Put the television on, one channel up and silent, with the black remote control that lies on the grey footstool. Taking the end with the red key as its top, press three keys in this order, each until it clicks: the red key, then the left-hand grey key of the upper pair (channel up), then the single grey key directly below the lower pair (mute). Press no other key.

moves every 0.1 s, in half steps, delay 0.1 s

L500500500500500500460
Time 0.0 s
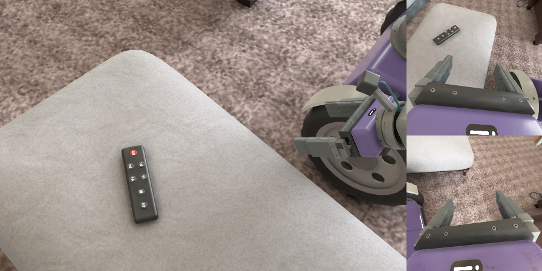C556 R572686537424559471445467577094e621581580 L551679376436564543561509579094e573570372

L486504505500496500460
L462510508500492500460
L438516514502488499460
L418522519502482499460
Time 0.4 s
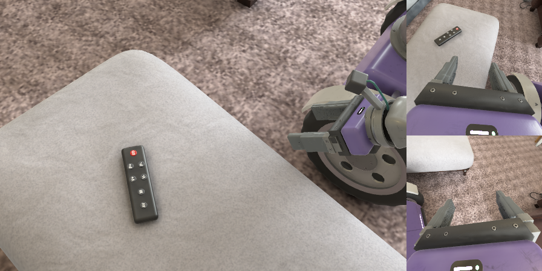C556 R572686537424559471445467577094e621581580 L545680378434564540558508581064e571571372

L407526522501478498460
L405528521501478496460
L405528520503478497471
L405530520502478499500
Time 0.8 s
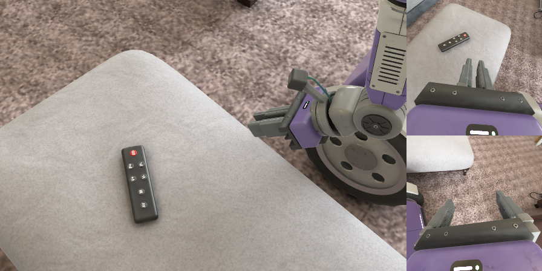C556 R572686537424559471445467577094e621581580 L525686382430565531544505589007e564574376

L407532520501478498500
L407534520501478498500
L409536521501478498500
L410538519501480498500
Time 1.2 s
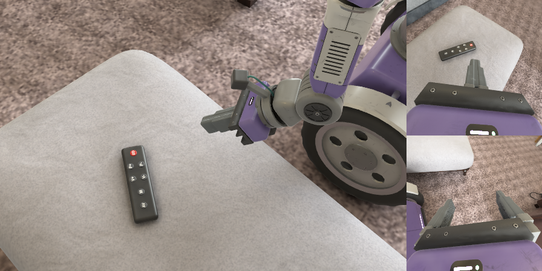C556 R572686537424559471445467577094e621581580 L504694387427565520529504596000e556580382

L410542517501480498500
L413546515502478499500
L417550515502478499500
L420556513501478498500
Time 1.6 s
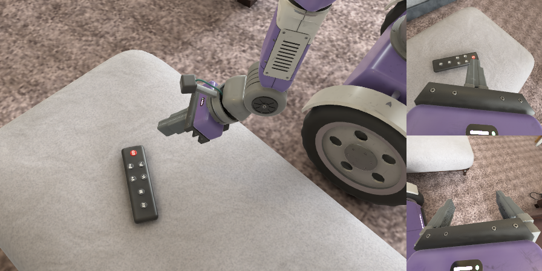C556 R572686537424559471445467577094e621581580 L484703391426566510514501599000e548591389

L431560510501480498500
L446560508501482498500
L462552502501484498500
L477540500500488500500
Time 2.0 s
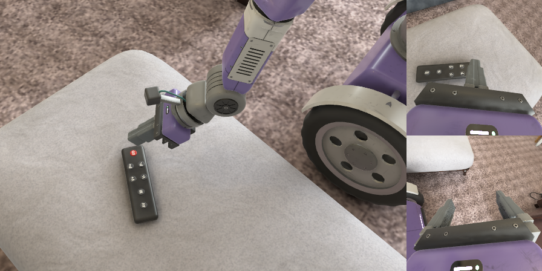C556 R572686537424559471445467577094e621581580 L470716394426567500499500600000e543606398

L490524497
L496510499498498499500
hold
hold
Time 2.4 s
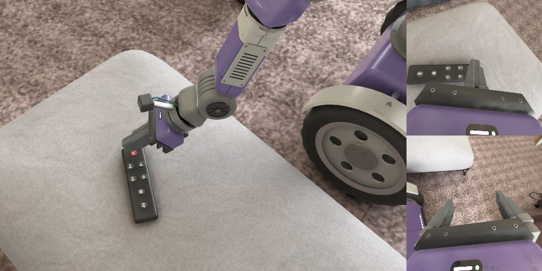C556 R572686537424559471445467577094e621581580 L467721394426567496495500600000e543614402

hold
hold
L502516499
L502528501
L500526500
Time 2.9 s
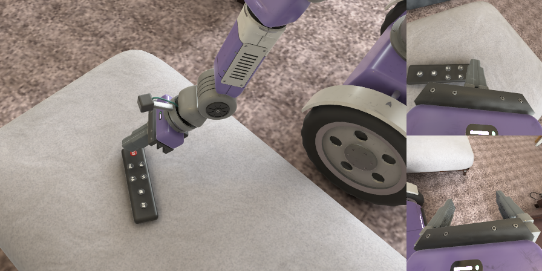C556 R572686537424559471445467577094e621581580 L468722393426568496495500600000e543615403

L498514499
L500506500
hold
L502492501
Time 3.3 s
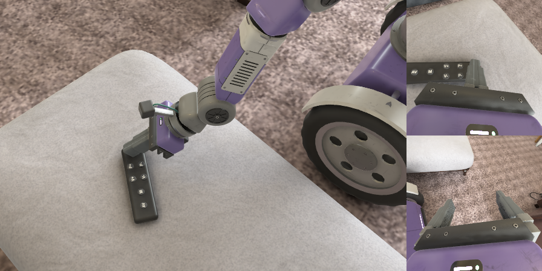C556 R572686537424559471445467577094e621581580 L467726393426567496495500600000e544619404

L502478501
L500480500
hold
hold
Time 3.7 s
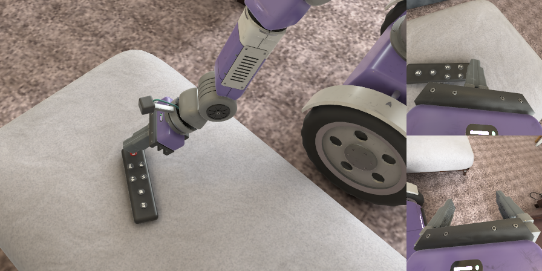C556 R572686537424559471445467577094e621581580 L468722393426567496495500600000e543615403

hold
L496496484
L494494467
L495500465
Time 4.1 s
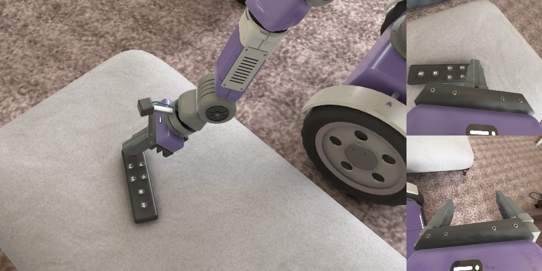C556 R572686537424559471445467577094e621581580 L467722391426568496495500600000e543616402

L498508470
L499514481
L498516491
L501514498
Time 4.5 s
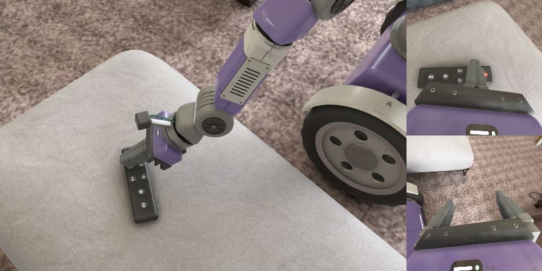C556 R572686537424559471445467577094e621581580 L467724386427568496495500600000e546620400

L500510500
L500506500
hold
L502492501
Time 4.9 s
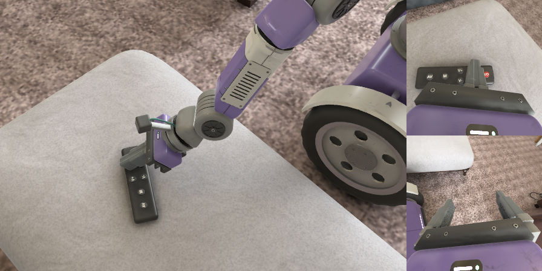C556 R572686537424559471445467577094e621581580 L467726385426567496495500600000e548623401

L501478502
L498480501
hold
hold
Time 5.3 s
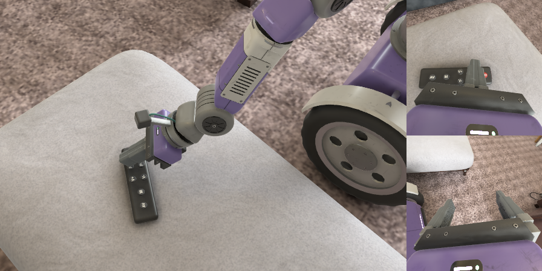C556 R572686537424559471445467577094e621581580 L467722386426568496495500600000e546618400

hold
L507496483
L516494465
L521496454
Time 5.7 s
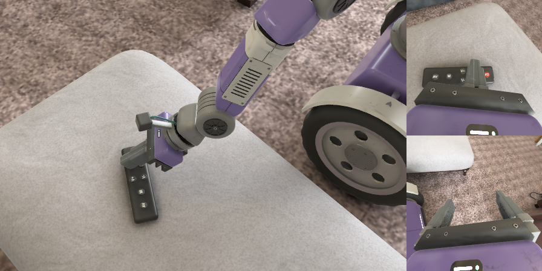C556 R572686537424559471445467577094e621581580 L468722383426568496495500600000e547618399

L522500450
L521504454
L516508465
L509512482
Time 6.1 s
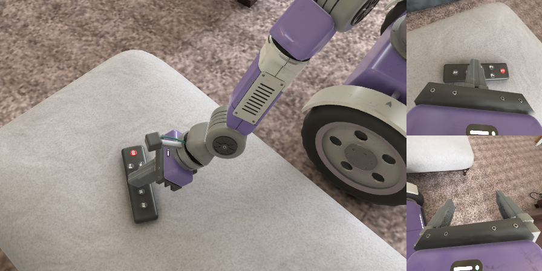C556 R572686537424559471445467577094e621581580 L472722373426568496495500600000e551619393

L504516493
L501514496
L500512500
L498508499
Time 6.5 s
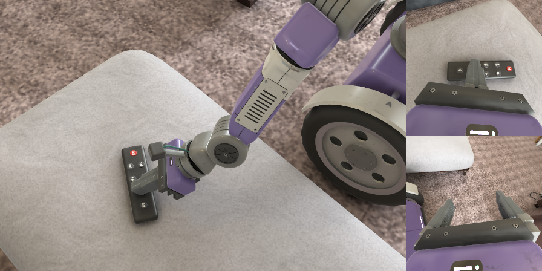C556 R572686537424559471445467577094e621581580 L473725371426568496495500600000e553623394

L500504500
L501492502
L501480502
L500480500
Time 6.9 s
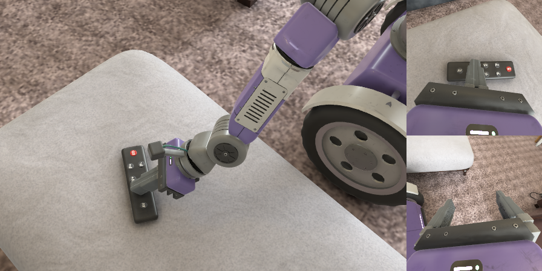C556 R572686537424559471445467577094e621581580 L473724371426568496495500600000e553623394

hold
hold
hold
L508478500500500500540
L518452501500500500540
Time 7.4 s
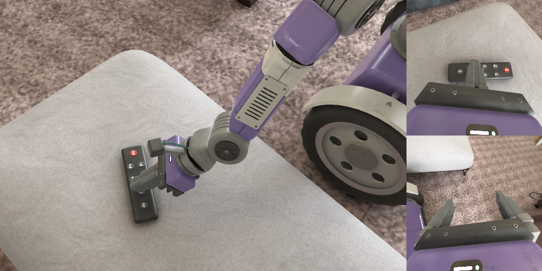C556 R572686537424559471445467577094e621581580 L473723371426568496495500600000e552620392

L529430500500500500540
L537422502500500500540
L545420502500500500540
L551424504500502500540
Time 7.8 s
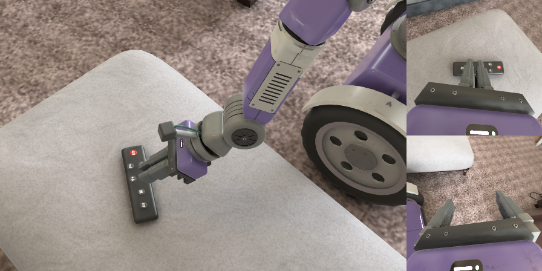C556 R572686537424559471445467577094e621581580 L479709371426567496495500600018e551601386

L551432502500502500540e520416481
L547440503502500501540e524430482
L540454505502500501533
L531466502
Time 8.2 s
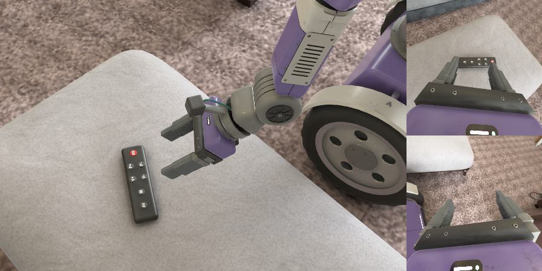C556 R572686537424559471445467577094e621581580 L490693372426567496495500600075e554582382

L516484500
hold
hold
hold
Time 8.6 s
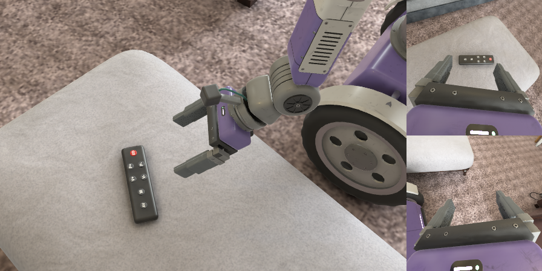C556 R572686537424559471445467577094e621581580 L494689372426567496495500600094e556577382

L500500500
hold
hold
hold
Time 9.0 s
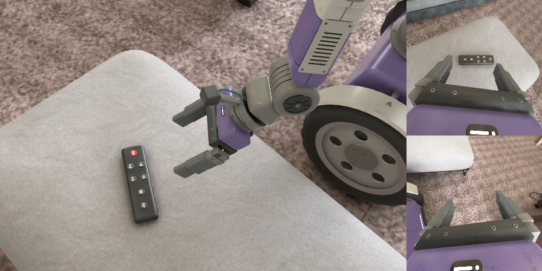C556 R572686537424559471445467577094e621581580 L494689372426567496495500600094e556577382

hold
hold
hold
hold
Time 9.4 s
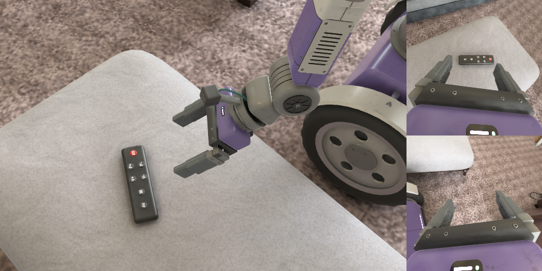C556 R572686537424559471445467577094e621581580 L494689372426567496495500600094e556577382

done
